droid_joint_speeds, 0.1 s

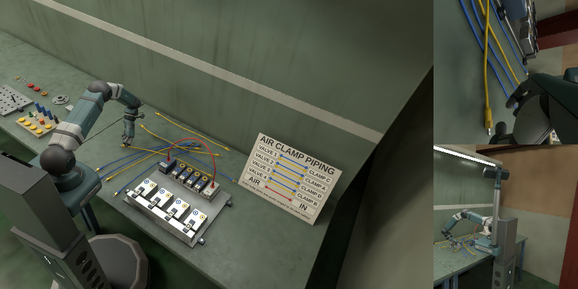R joints -10 68 70 89 134, 496 92 34, -37 37 -85, -70 -71 0, 16, tips 17 25 106, 17 69 108, 7 44 74. Torso joints 698. Base. Camera -361 -746 1156, 68 23 -70, 39 -92 9

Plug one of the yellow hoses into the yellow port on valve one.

[0.00, 0.13, -0.09, -0.04, 0.00, 0.83, 0.000, 0.000, 0.000, 0.000, 0.000, 0.000, 0.000, 0.000, 0.000, -0.002, 0.000, 0.000, 0.00]
